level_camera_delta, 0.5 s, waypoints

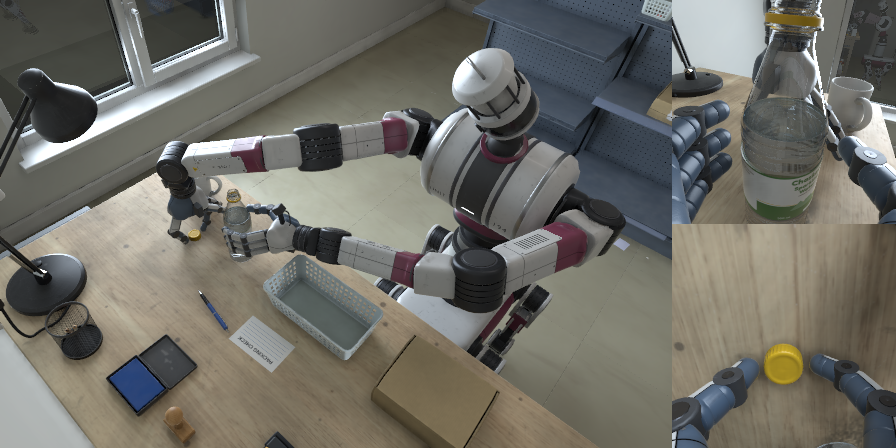R -322 961 838, 0 100 0, 66 0 75, 38, tips 0 -28 145, 23 102 129, 0 28 147, -23 102 129. L -184 863 784, -92 12 37, 37 0 93, 83, tips 0 52 145, 23 -49 147, 0 -49 147, -23 -49 147. Camera 979, 3 74 68, 100 -4 0

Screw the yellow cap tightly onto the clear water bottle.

R500502499500500500475t500510500i500500500m500490500r500500500 L496502501500500500486t500494500i500509500m500509500r500509500
